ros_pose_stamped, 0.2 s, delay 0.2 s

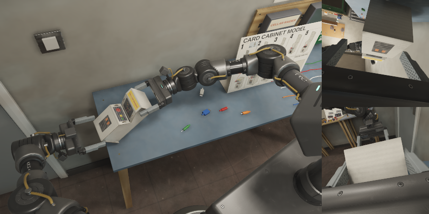R 584 50 181, 15 97 -20, 99 -15 0, 95. L 594 221 117, -15 -97 -19, 99 -15 0, 110. Camera 111 332 979, 42 -36 -83, -58 -82 6
right_pose: {position: {x: 0.5839, y: 0.0496, z: 0.1815}, orientation: {x: -0.587, y: -0.503, z: -0.482, w: 0.413}}
right_gripper: {position: 0.0951}
left_pose: {position: {x: 0.5938, y: 0.2212, z: 0.1171}, orientation: {x: 0.586, y: 0.502, z: -0.483, w: 0.414}}
left_gripper: {position: 0.1100}

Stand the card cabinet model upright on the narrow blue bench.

right_pose: {position: {x: 0.5884, y: 0.0374, z: 0.2065}, orientation: {x: -0.649, y: -0.557, z: -0.393, w: 0.338}}
right_gripper: {position: 0.0914}
left_pose: {position: {x: 0.5759, y: 0.2288, z: 0.1189}, orientation: {x: 0.587, y: 0.501, z: -0.484, w: 0.414}}
